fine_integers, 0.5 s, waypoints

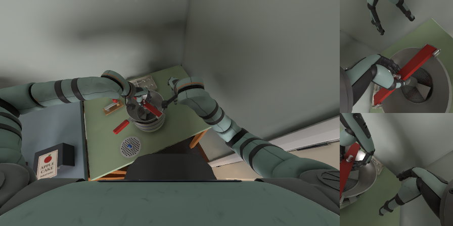R 428 -11 234, 20 6 -98, 95 26 20, 81, tips 13 -10 103, 18 89 104, 3 90 105. L 410 122 181, -5 3 -100, -76 65 6, 18, tips 12 -22 105, 20 -54 105, 5 -54 104. Base. Camera 96 1 638, 49 0 -87, 0 -100 0
42834,-1140,23443,18285,23903,2471,8060,1265,-1037,10329,1781,8899,10427,342,8963,10528,41003,12195,18144,13069,-28179,-789,1847,1203,-2248,10466,2014,-5355,10495,523,-5355,10444,0,0,0

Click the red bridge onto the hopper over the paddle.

42831,-1170,23424,18285,23903,2473,8060,1258,-1031,10331,1785,8895,10429,337,8960,10529,41309,12033,18236,13066,-28171,-832,347,1479,-4710,9514,1832,-4363,10142,485,-4302,9992,0,-6,3
